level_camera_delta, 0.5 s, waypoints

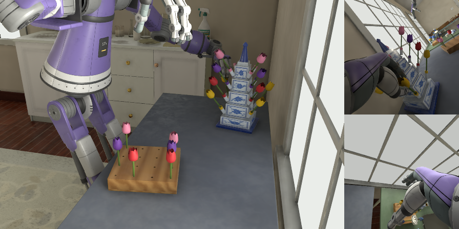R -20 96 594, 0 100 0, 73 0 -68, 96, tips 15 -12 123, 21 106 124, 4 106 125, -13 107 122. L 246 448 1463, 16 79 -59, -14 61 78, 20, tips 15 -29 125, 24 -64 126, 7 -65 125, -10 -41 64. Base. Camera 622, 0 40 92, 100 -1 0

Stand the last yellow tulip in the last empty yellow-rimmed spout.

L501506496500500500497t500498499i500501500m500501500r500500500 B500500500
